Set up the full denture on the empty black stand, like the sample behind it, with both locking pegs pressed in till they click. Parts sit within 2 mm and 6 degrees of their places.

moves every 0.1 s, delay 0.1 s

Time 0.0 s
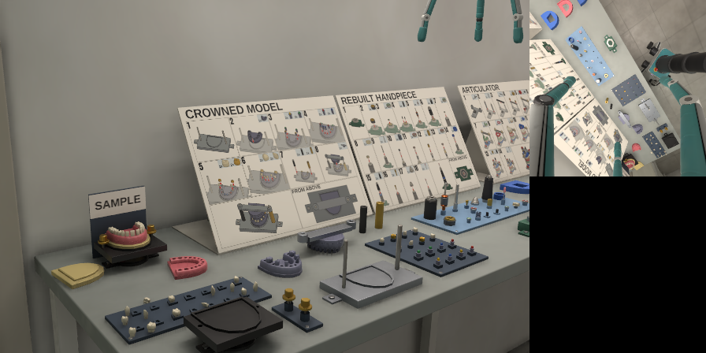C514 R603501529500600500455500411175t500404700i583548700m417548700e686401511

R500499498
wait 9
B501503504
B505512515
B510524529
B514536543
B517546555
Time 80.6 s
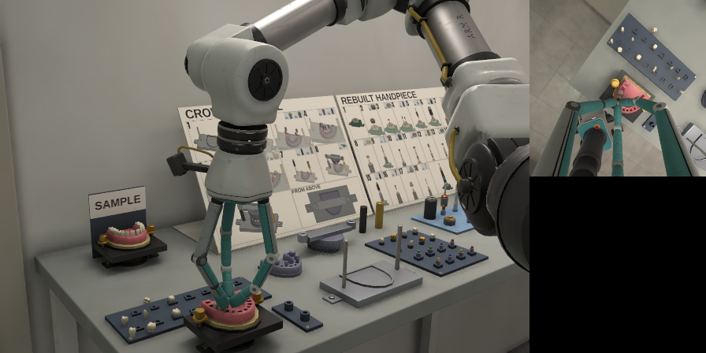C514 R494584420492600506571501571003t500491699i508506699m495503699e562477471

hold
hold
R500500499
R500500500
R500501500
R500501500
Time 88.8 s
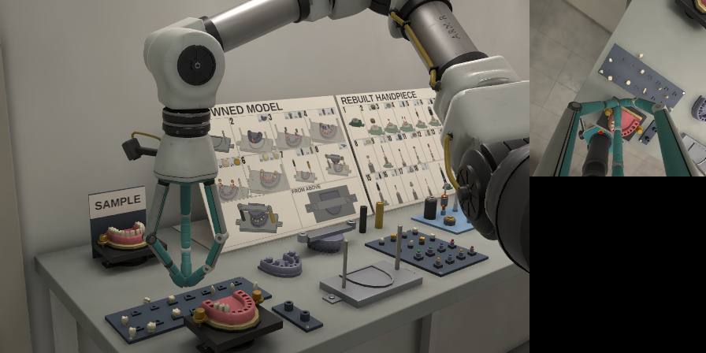C514 R481581428496600506574499567002t500493700i507505700m494503699e555478469

R541506477505477500500
R522510487
R507510495i493497497m503499499
R501506498500499499500
hold
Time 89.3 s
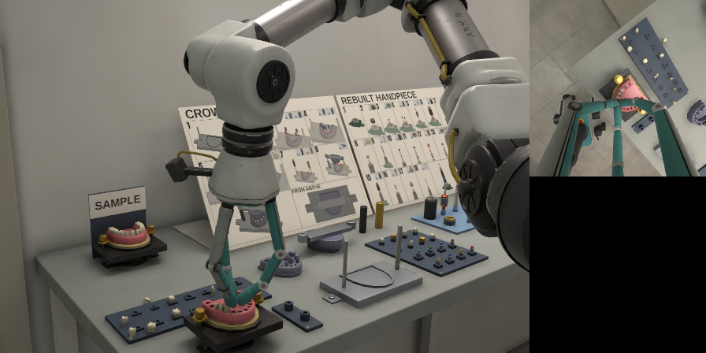C514 R496584420493599512551494586002t500494700i507505700m494504699e559476469

Ri495496498
hold
hold
R501500499
hold
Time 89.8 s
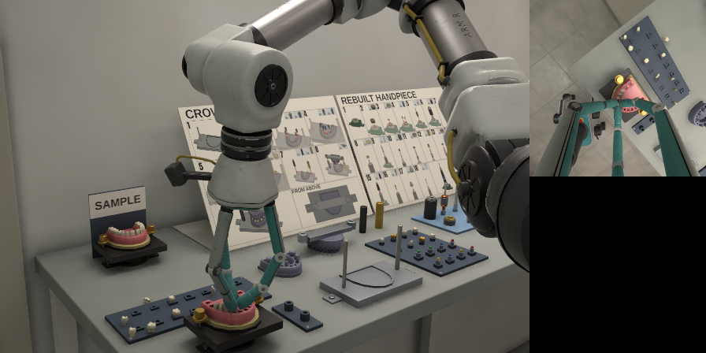C514 R496585420493599512551493586002t500494700i506506700m494504699e559477469

R500501499
R500501499500501500500
R500502499
R501502499
R501502499
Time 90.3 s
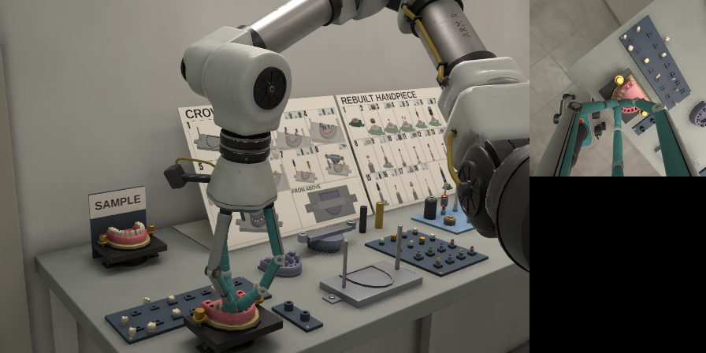C514 R496585420493599511551493586002t500494700i506506700m494504699e558477469

R501502499
hold
hold
hold
hold
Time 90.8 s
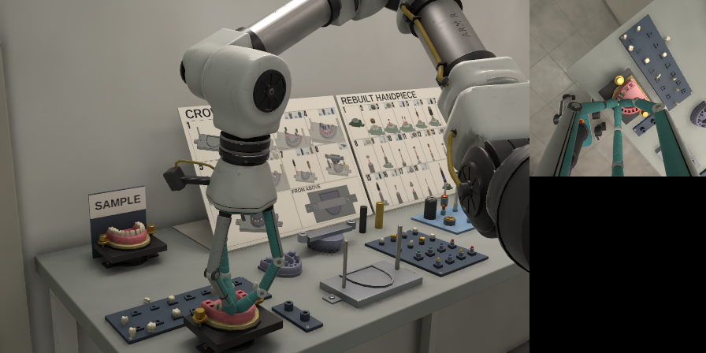C514 R496586420493599512552493585002t500494700i506506700m494504699e558477469

R502498499
R501496499
hold
R500497499
R500499499
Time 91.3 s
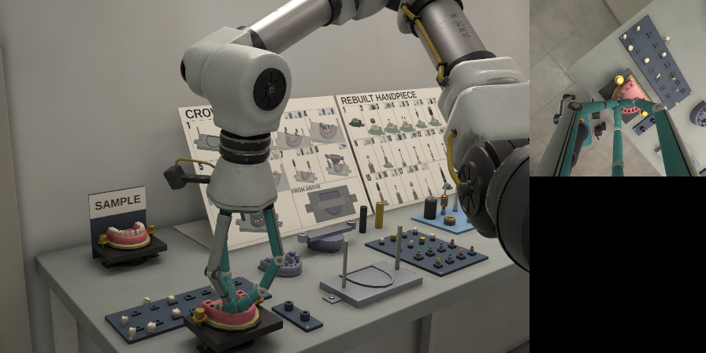C514 R496585420494599511551493585002t500494700i506506700m494504699e558477469

R500501499
R500502499
R501502499
Ri495495498m504498499
hold
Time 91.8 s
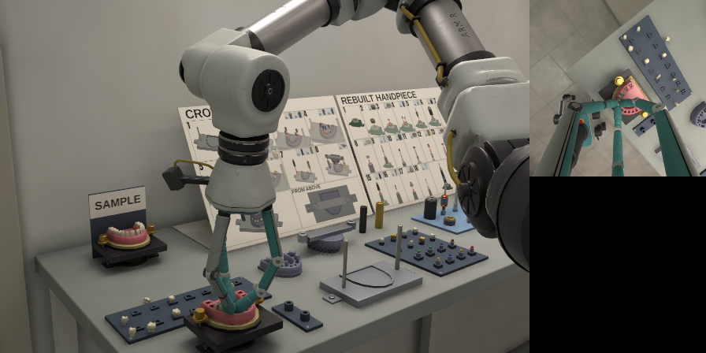C514 R495586420493599512551493585002t500494700i506506700m494504699e558477469

hold
Rt500502499i497497499m502499499
Rt500501500i499500500m499500500
Rt500499500i501501500m499501500
Rt500498500i501501500m498501500
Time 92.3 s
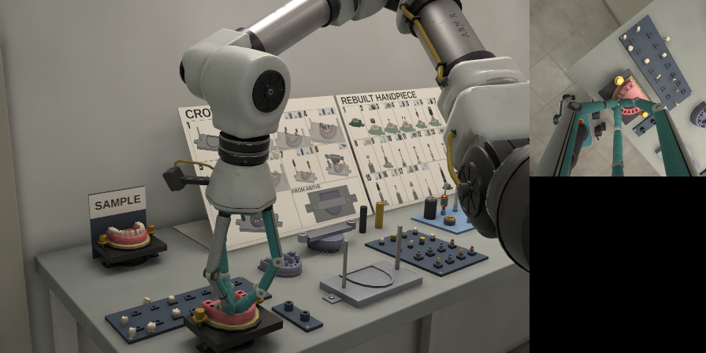C514 R495586420493599512551493585002t500493700i507506700m494504699e558477469

Rt500497500i502501500m498501500
Rt500497500i503501500m497502500
Rt500494500i506502500m493504501
Ri504501500m492505501
Ri502500500m492504501
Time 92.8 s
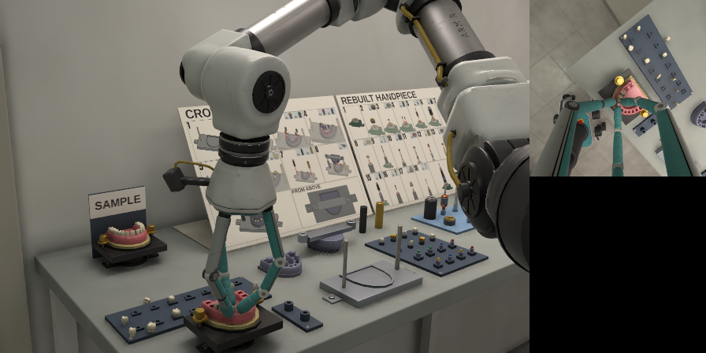C514 R495586420493599511551493585011t500488700i511508700m491506698e557477469

R501500499m493503502
hold
hold
hold
R499490504499505501500
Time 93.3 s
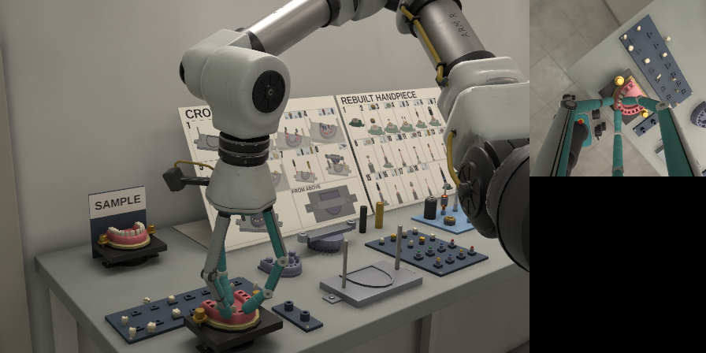C514 R495586420493599511551493585018t500485700i513508700m486508699e557477469

R497481512498514501500
R492480529496531502500m499501501
R488487545494548502500m504498500e526507510
R485495556493559502500m505498499e523506508
R483499560493564501500e518503505
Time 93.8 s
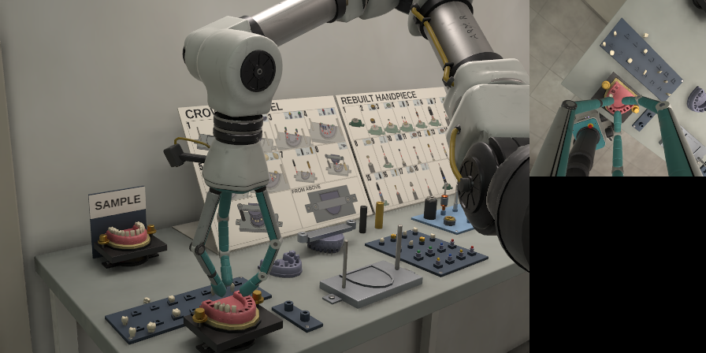C514 R493581428495599509574498567020t500485700i513508700m483509701e564478471

R484499560494565500500e510501502
R485501558494562499500e503499500
R487507549496552499500e497500500
R490516537498539499500
R495527521499524500500
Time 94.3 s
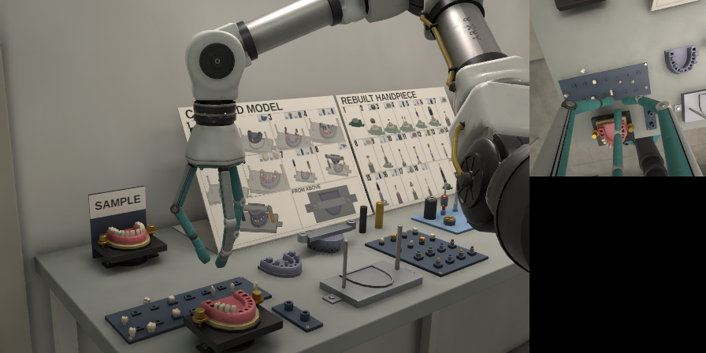C514 R487582452500600501599500484018t500485700i513508700m487508700e569478472

R498532509
R501525502
R501513499
R501504499501500500500
hold
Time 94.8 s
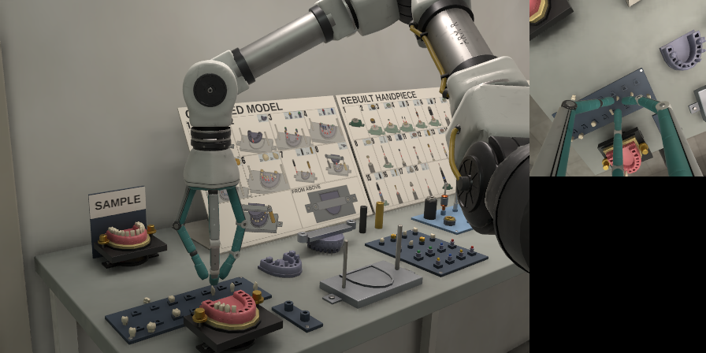C514 R485593458500600499593500464018t500485700i513508700m487508700e565481474

R501499499
hold
R501500499
R501505499
R501510499
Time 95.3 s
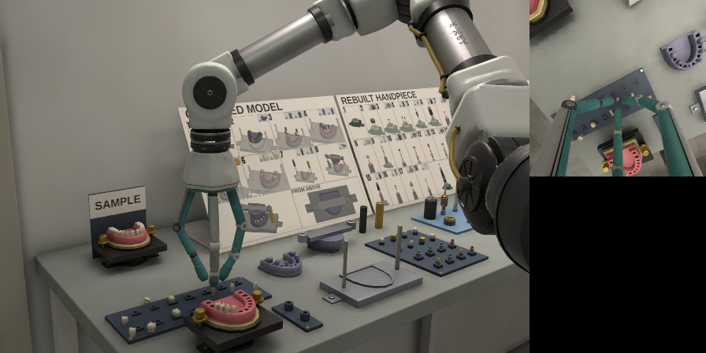C514 R485593458500600500593500464018t500485700i513508700m487508700e565481474

R501512499
R501511499
R501508499
hold
hold
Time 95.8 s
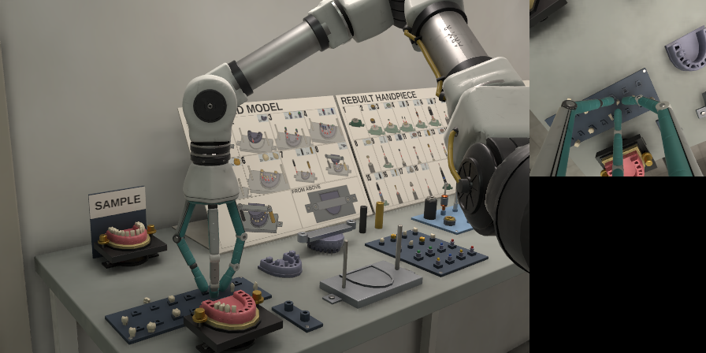C514 R485598458500600500593500464018t500485700i513508700m487508700e563483475

hold
Rt500503500i497497500m503498500
Rt500505500i495496500m505497500
Rt500505500i495496500
Rt500505500i494497500m505497500
Rt500505500i494497500m505497500
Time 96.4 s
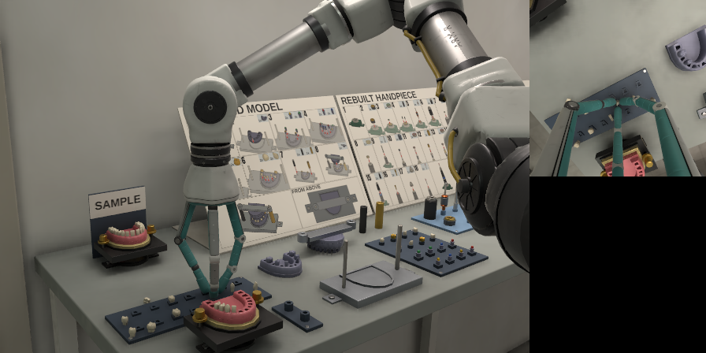C514 R485598458500600500593500464008t500490700i509505700m491505700e563483475

Rt500500499i499499499m505497500
Rt500503499i496496498m502498499
Rt500505498i493495496m504498497
Ri493496497m503498498
hold
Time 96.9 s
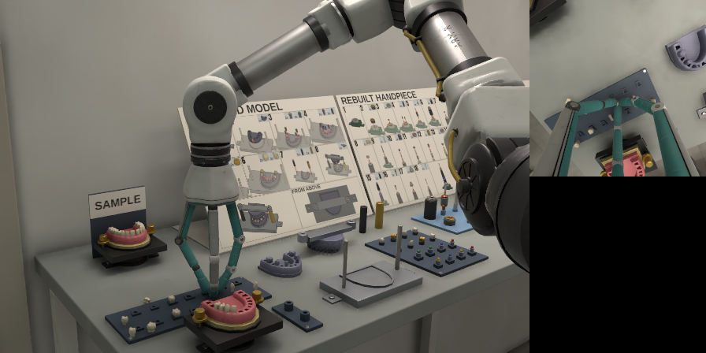C514 R485598458500600500593500464003t500491700i507504700m495503699e563483475

hold
R501494499i495495498
R501488499
R501475499
R502464497500498500500
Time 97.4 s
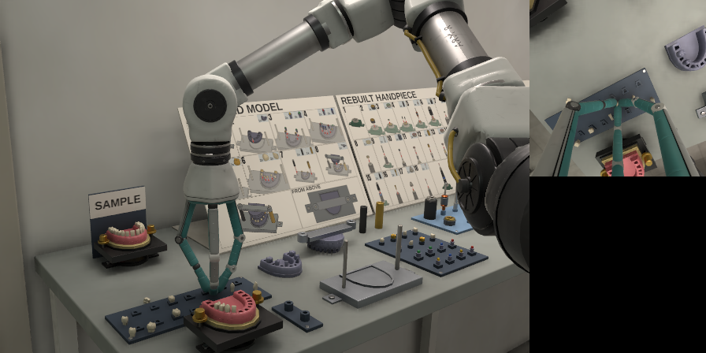C514 R485597458500600500593500464003t500491699i506505700m494503699e563482475

R503460493500492501500
R506463488501483501500
R509473479501471502500
R512482472502459502500
R515491465502449502500
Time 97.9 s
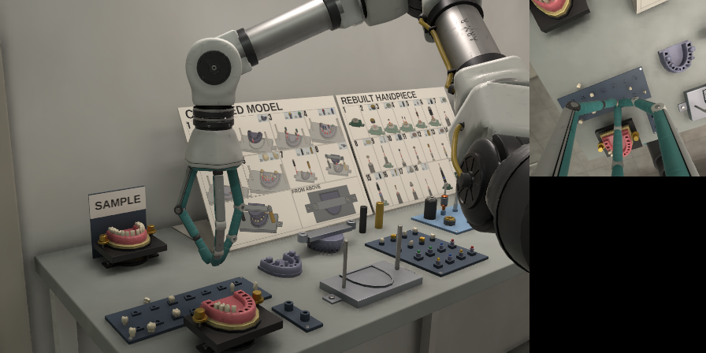C514 R486583454499600501598501479003t500491699i506505700m494503699e570479473

R517495461503442502500
R518498458503439502500i495494498e504519514
R518498458504438502500e501519513
R518499458504438502500e498518512
R518499458505438502500
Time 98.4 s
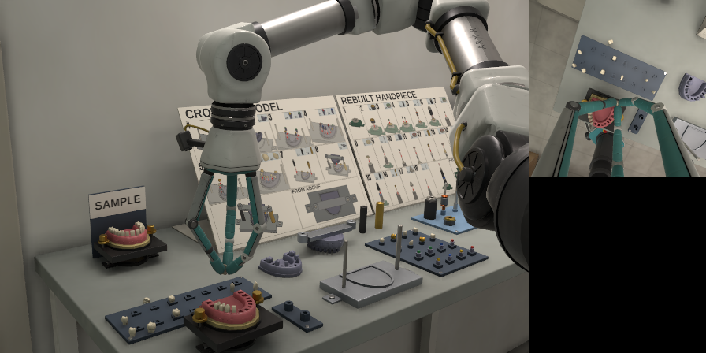C514 R492581439495600502582503557002t500491700i506504700m494503699e573485477

R517500459506439501500
R516501461506444501500
R511506471504459501500
R505510483502477500500
R502509493500491500500
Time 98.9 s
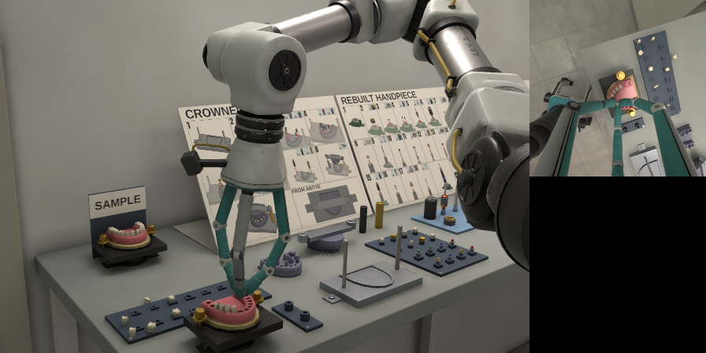C514 R498582423490599504513497599002t500491700i506504700m494503699e568489480

hold
hold
hold
R500500499
R500500498500501500500
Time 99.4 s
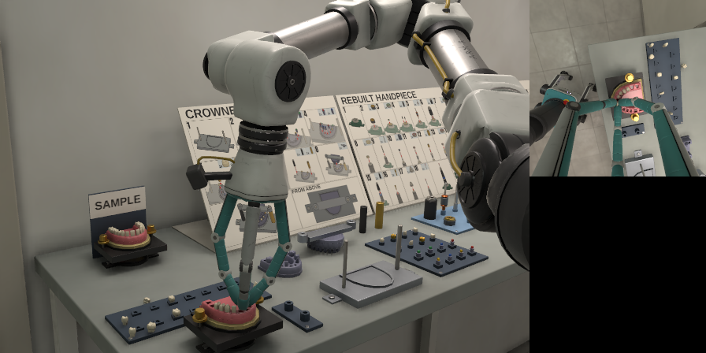C514 R499584422490599504505497600002t500491700i506504700m494503699e567491481

R500501498
R500501499
R500502499
R501502499
R501502499
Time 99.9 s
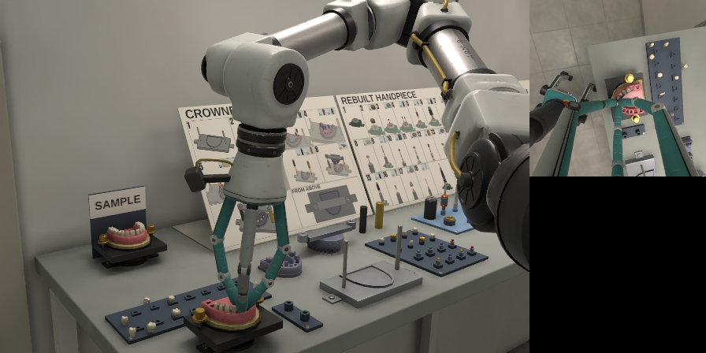C514 R498585421490599504506497600002t500491700i506504700m494503699e566491480

R501502498
hold
hold
hold
Rt500503499i496495498m502499499
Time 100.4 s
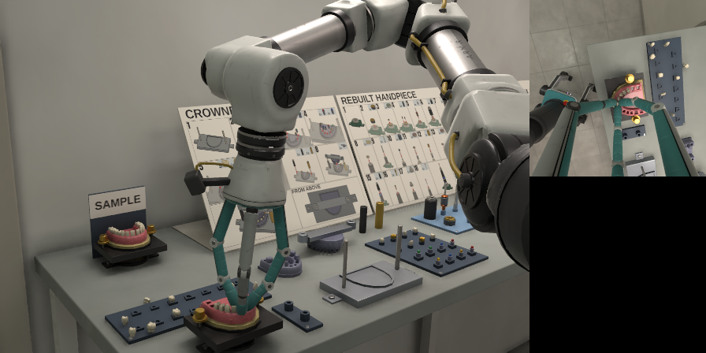C514 R498586421490599504506497600002t500491699i507504700m495503699e565491480

Rt500501500i499498500m501500500
Rt500499500i501500500m499500500
Rt500499500i501501500m499501500
Rt500498500i502501500m498501500
Rt500498500i502501500m497502500
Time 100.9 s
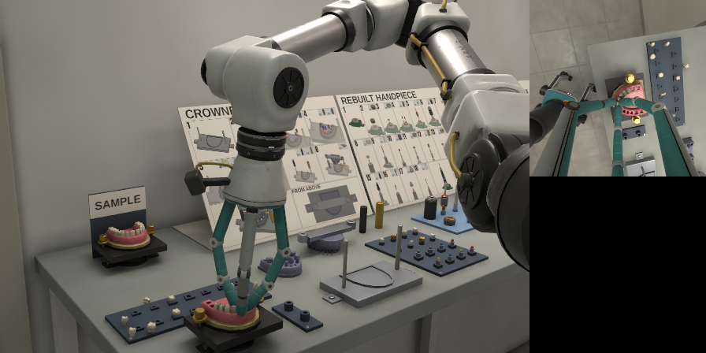C514 R498586421490599504506497600005t500490700i508505701m495503699e565491480

Rt500495500i507504500m493504501
Rt500494500i509505500m489506501
Ri506503499m489506501
Ri502500499m490505501
Ri499499500m492504502
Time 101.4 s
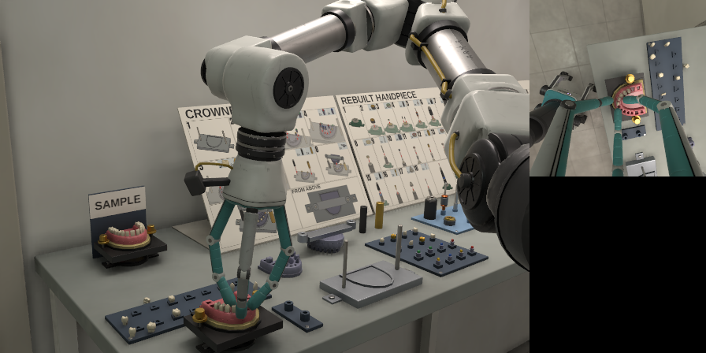C514 R498586421490599504506497600021t500483700i516510700m487508698e565491480

hold
Ri499500500m495502502
hold
Rm496501502
hold
Rm497501502
R499495500500499500500
R495485501500497500500m497500502
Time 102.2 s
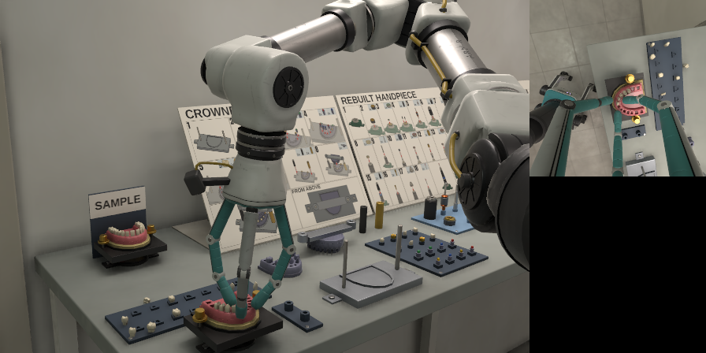C514 R498586421490599504506497600023t500483700i515509700m484510699e565491480

R484481504501489499500
R468484508501478497500m503499499
R453491512501468495500
R444497515501462494500m504499499
R443500516500461494500
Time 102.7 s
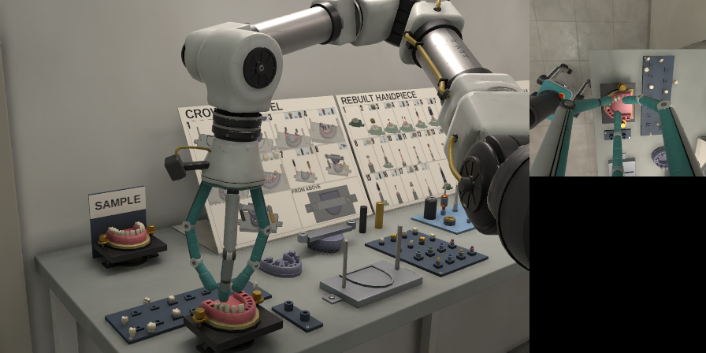C514 R490581424492600503486496599023t500483700i515509700m483509700e560491480

R446501515500462495500
R455507512499468496500
R467515509499476498500
R481523505499485499500
R491529502
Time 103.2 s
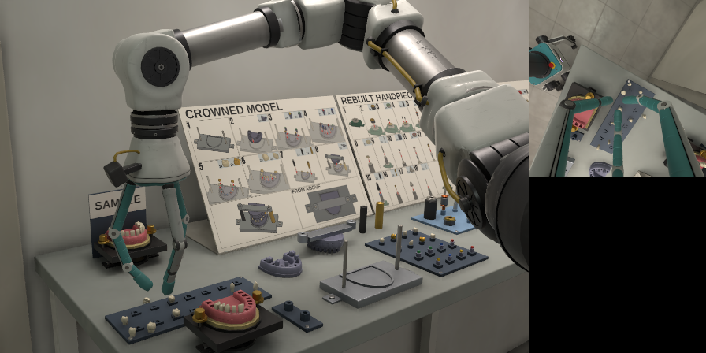C514 R469583430500600500440500580022t500483700i515509700m485509700e544492475

R498527500
R500517499
R501507499
hold
hold
